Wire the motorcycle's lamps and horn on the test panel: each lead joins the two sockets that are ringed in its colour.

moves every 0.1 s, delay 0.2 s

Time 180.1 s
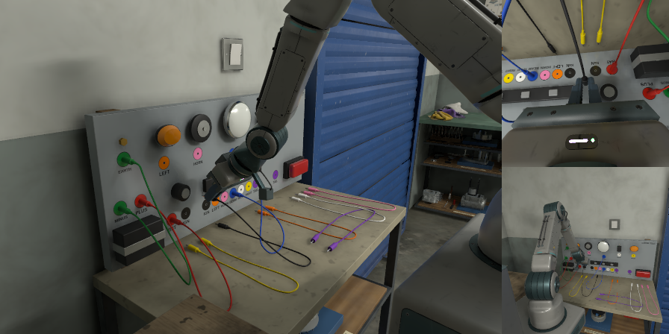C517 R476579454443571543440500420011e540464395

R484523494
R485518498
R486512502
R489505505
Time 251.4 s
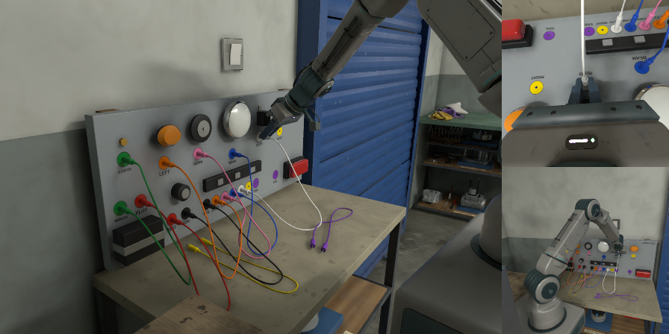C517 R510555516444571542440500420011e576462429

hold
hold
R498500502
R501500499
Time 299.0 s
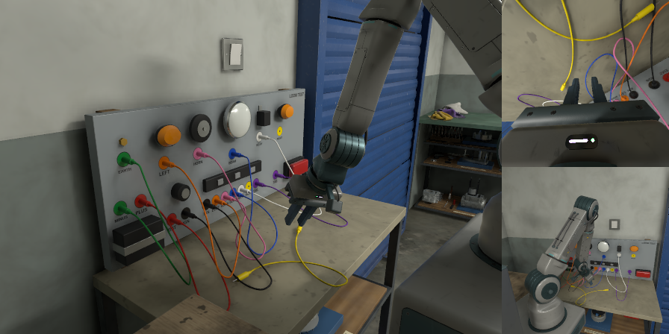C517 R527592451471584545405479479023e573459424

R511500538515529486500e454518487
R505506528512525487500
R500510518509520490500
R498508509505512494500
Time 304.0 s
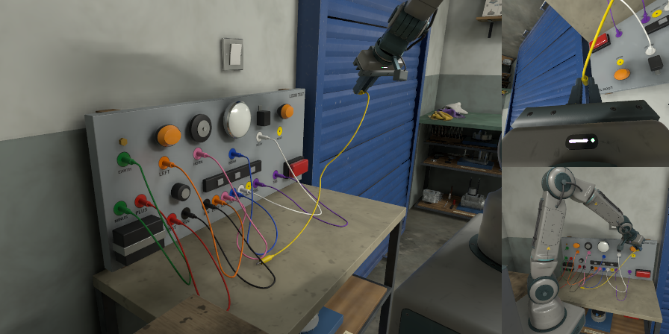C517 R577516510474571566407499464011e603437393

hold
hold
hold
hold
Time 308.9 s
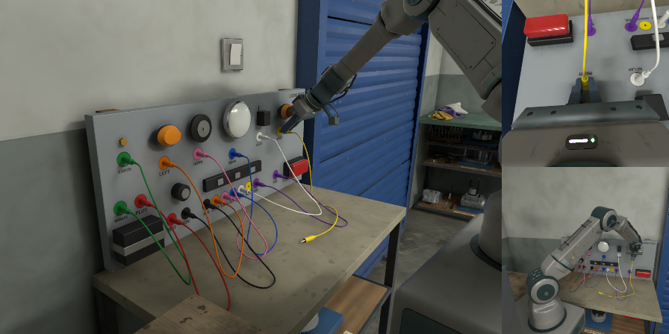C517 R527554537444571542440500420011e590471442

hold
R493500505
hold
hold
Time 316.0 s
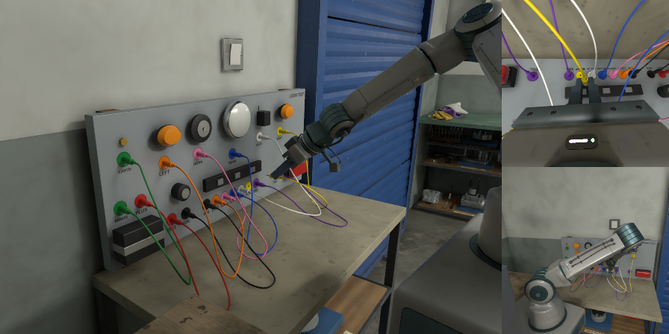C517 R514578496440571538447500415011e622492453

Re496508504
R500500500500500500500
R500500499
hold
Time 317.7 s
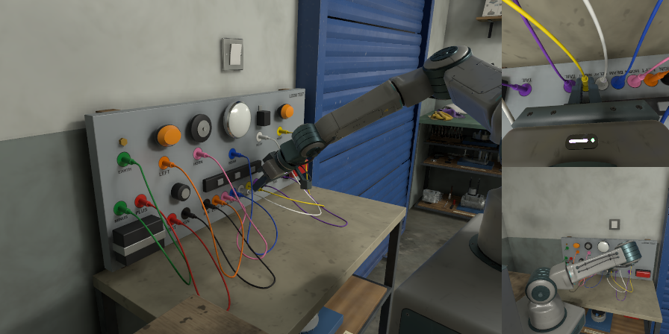C517 R503591504443570543439500421011e611507460

hold
hold
R495500503
R492500506
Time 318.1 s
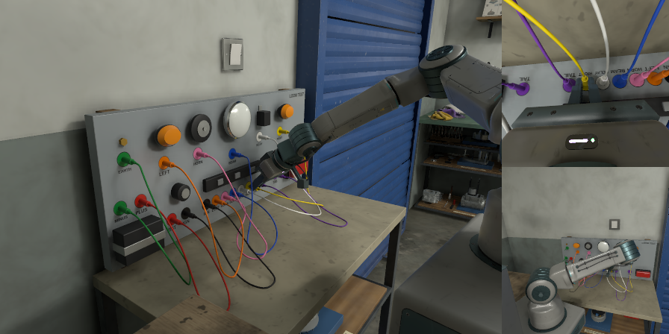C517 R502591505444570543439500421010e610507460

R491500507e492503501
R491500507
hold
hold
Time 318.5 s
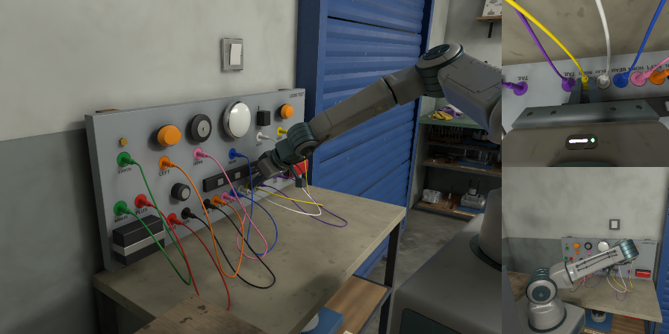C517 R501591506444571543439500421010e608507460

R497500502
R500500499
R502500498
hold
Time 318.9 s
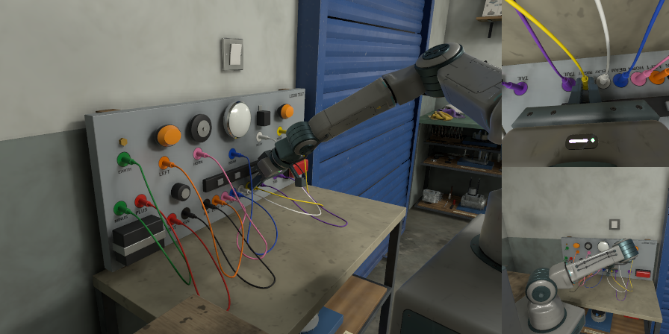C517 R501591506444571543439500421010e609507460

hold
R500499498500500500513
hold
hold
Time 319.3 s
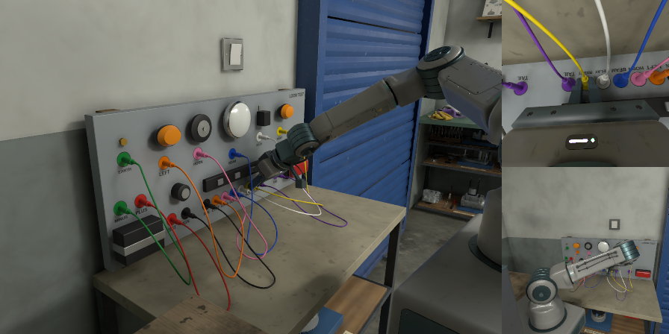C517 R501591506444570544439500421010e609508460

hold
R502499499
R508493494
R516484488e519486495
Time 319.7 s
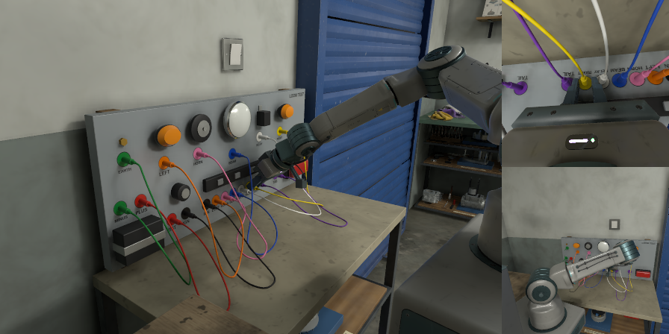C517 R501590505444570544439500421023e610507460

R524475482e527478491
R528469478e531470486
R529463477e530463481
R528459478499500500537e528459477
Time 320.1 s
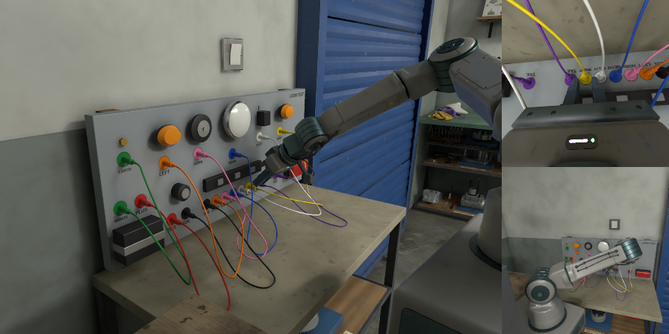C517 R509583500444570544439500421023e620499456

R528458478
R528458477
R528458477e521452462
R528457478e519453456
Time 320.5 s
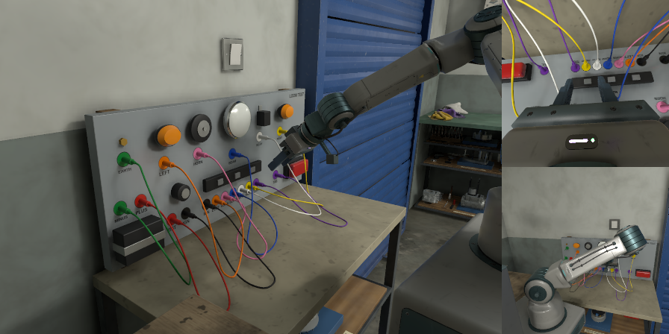C517 R523564490444570544439500421060e631480445

R528458479e513451450
R527460479
R522466481
R517474486
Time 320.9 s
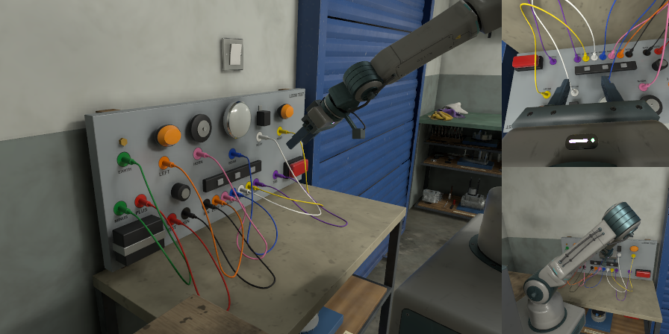C517 R533549482444570543439500421060e637460425

R509485493
hold
hold
hold
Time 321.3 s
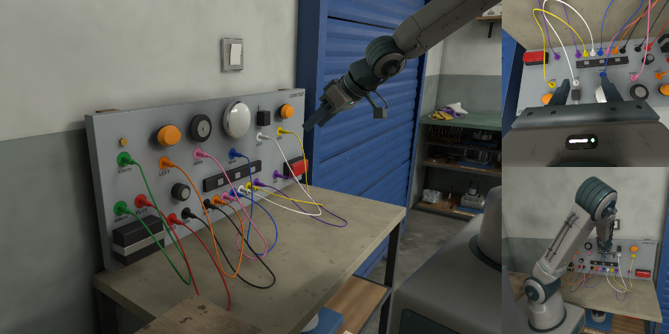C517 R539540477444570543439500421060e636451412

hold
hold
hold
hold
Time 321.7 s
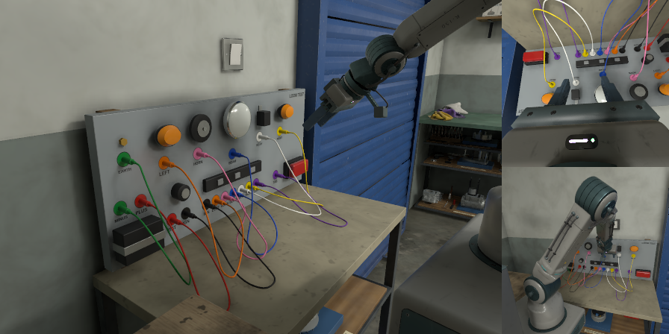C517 R539540477444570543439500421060e636451413

hold
hold
hold
hold
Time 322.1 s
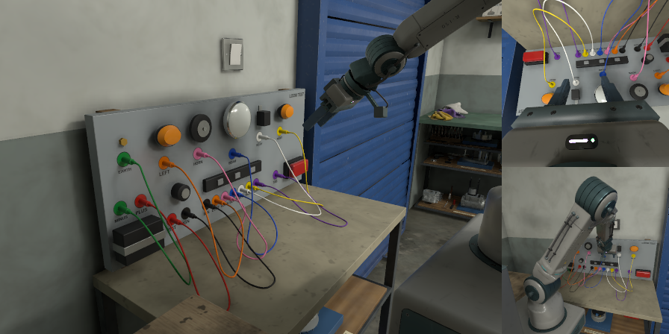C517 R539540477444570543439500421060e636451413

hold
hold
hold
hold
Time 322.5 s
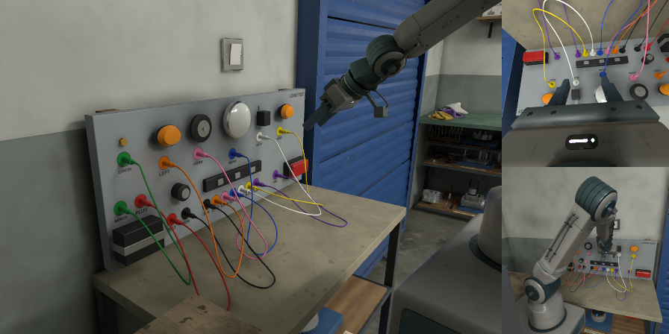C517 R539540477444570543439500421060e636451413

done
